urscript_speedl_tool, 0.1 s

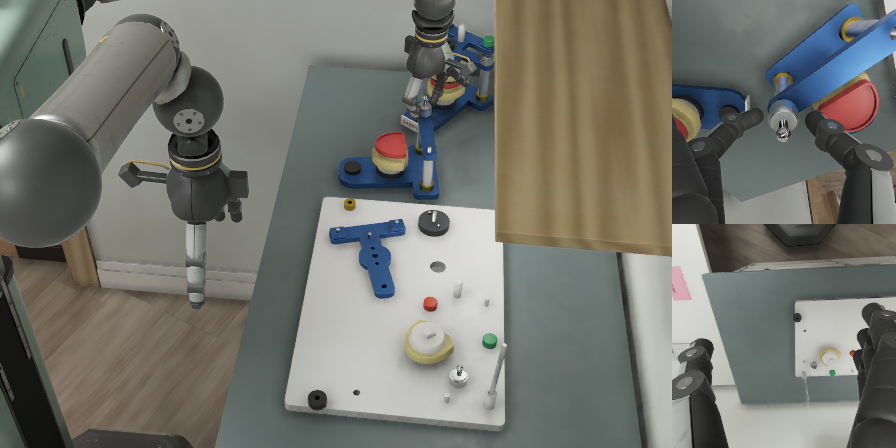R -162 844 823, 0 100 0, 9 0 100, 126, tips 0 -75 145, 23 74 147, 0 74 147, -23 74 147. L 169 1089 1453, -1 100 0, -66 -1 -76, 37, tips 0 29 145, 23 -101 131, 0 -26 147, -23 -102 129. Base. Camera 1223, 0 70 72, 100 0 0

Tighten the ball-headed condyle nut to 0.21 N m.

speedl(in_tool([0.000, 0.000, 0.000, 0.00, 0.00, 0.00]), a=5) # right
rq_move(0) # right
set_thumb([0.000, 0.000, 0.000]) # right
set_index([0.000, 0.000, 0.000]) # right
set_middle([0.000, 0.000, 0.000]) # right
set_ring([0.000, 0.000, 0.000]) # right
speedl(in_tool([-0.003, -0.004, 0.003, 0.00, 0.00, 0.00]), a=5) # left
rq_move(203) # left
set_thumb([0.000, 0.000, 0.000]) # left
set_index([0.000, 0.000, 0.000]) # left
set_middle([0.000, 0.012, 0.000]) # left
set_ring([0.000, 0.000, 0.000]) # left
set_base([0.000, 0.000, 0.00])
